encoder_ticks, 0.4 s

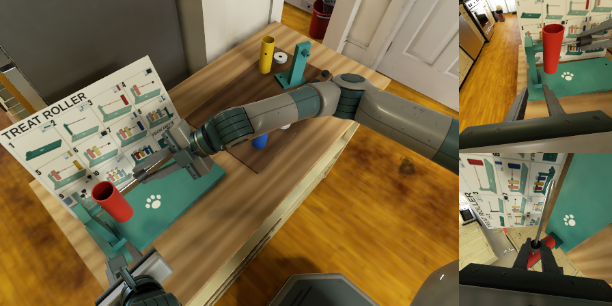R joints 73 17 -75 95 -131 47 154, 726 159 1040, 51 69 -51, -71 1 -70, 24. L joints 28 39 -16 133 -151 97 36, 627 314 988, 74 -1 -67, -1 -100 0, 40. Torso joints 716. Base. Camera 358 244 1623, 37 -40 -84, -73 -68 0
2877,2239,1200,3134,556,2579,3803,24,2361,2496,1861,3560,327,3150,2460,40,716,0,0,2048

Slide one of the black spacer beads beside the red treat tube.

2869,2171,1209,3087,521,2596,3813,0,2361,2496,1862,3560,328,3149,2460,40,715,0,0,2048
